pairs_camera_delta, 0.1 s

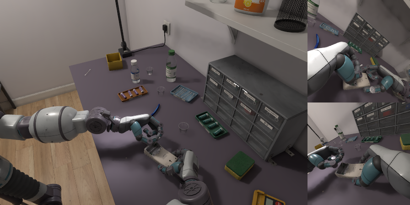R 58 221 793, -56 14 82, 67 -49 55, 37, tips 23 19 153, 22 96 155, 9 56 78. L 20 147 810, 71 66 -24, -66 50 -56, 0, tips 25 -50 133, 28 -65 135, 9 -55 81. Camera 703, -3 -76 -65

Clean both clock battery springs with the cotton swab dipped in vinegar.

R: position x=+0 y=+0 z=+0 rotation rx=-0.1 ry=-0.1 rz=+0.0 grip=-15 thumb thumb_x=+2 thumb_y=+34 thumb_z=-7 index index_x=+5 index_y=-35 index_z=-9 middle middle_x=+0 middle_y=+0 middle_z=+0 | L: position x=-1 y=-2 z=-1 thumb thumb_x=+0 thumb_y=-4 thumb_z=-1 index index_x=+1 index_y=+6 index_z=-4 middle middle_x=+0 middle_y=+0 middle_z=-1
